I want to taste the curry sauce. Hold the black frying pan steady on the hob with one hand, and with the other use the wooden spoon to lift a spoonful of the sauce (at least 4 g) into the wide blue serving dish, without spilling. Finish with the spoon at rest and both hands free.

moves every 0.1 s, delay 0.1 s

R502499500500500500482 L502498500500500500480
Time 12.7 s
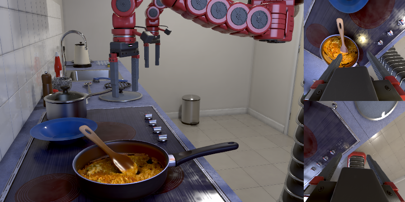C516 R502550585500600500554500584080e551479592 L483550447500600500554500584080e531487451

R502500498500499501500 L501499501500498500500
R503502494501498502500e503513498 L500499501500496501500e498497499
R503505485501497505500 L498500502501491501500
R504509475502495508500 L496501502501485502500
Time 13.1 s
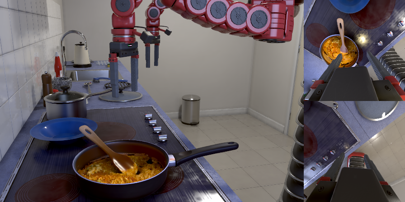C516 R502551584498600501552500585062e553482591 L482550447500600500550500586080e531487451

R504509472501494510500 L496500502501483502500
R505509476501494508500 L497500501501486502500
R504506483500496506500 L498500501501490501500
R502504486500497505500 L499500501501493501500
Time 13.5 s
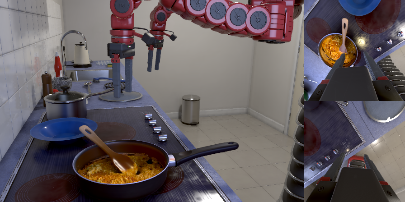C516 R503554575489599502547503588062e558487588 L480550447498600501535499594060e531488451

R501503486500497505500 L499500501500493501500
R499502484501495506500 L499500501500494501500
R500502484501495506500e504502495 L499499501500493501500e500492499
R501502484501496506500e508558457 L499499501501492501500e499491497
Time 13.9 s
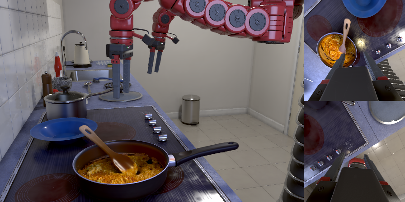C516 R503555570483598503542505591062e561489586 L479551448497600502527499596060e530488451

R503505482501497506500e511572438 L498499501501490501500
R506510480500498507500e515579424 L497499501501489502500
R513521483500501506500e521573418 L496501501500488502500
R519529478500501507500e529564413 L496501501500485502500
